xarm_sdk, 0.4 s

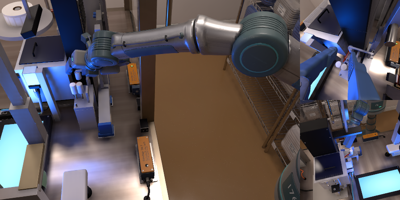R 790 -465 243, 39 -56 -73, -92 -18 -36, 36. Camera 660 264 848, -10 -67 -73, -99 14 0
arm.set_servo_cartesian([790.0, -465.5, 243.1, -153.6, -35.7, -95.2])
arm.set_gripper_position(337)

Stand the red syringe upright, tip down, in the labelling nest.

arm.set_servo_cartesian([783.1, -453.9, 229.5, -149.3, -23.6, -104.9])
